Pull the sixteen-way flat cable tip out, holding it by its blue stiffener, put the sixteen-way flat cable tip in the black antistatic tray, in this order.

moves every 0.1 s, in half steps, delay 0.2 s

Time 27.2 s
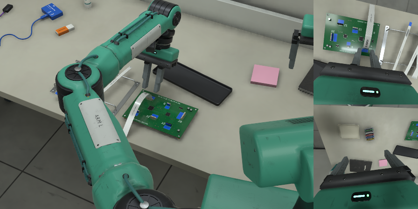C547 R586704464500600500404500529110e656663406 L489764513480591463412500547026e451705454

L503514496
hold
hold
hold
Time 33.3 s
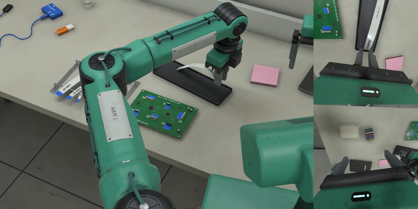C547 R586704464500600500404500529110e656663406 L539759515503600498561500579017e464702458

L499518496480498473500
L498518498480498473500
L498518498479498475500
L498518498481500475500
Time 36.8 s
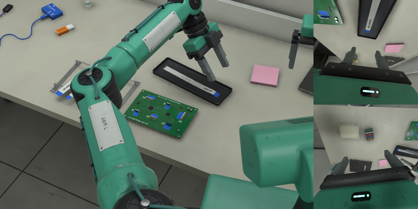C547 R586704464500600500404500529110e656663406 L538750515543584467560500580060e460709456

done
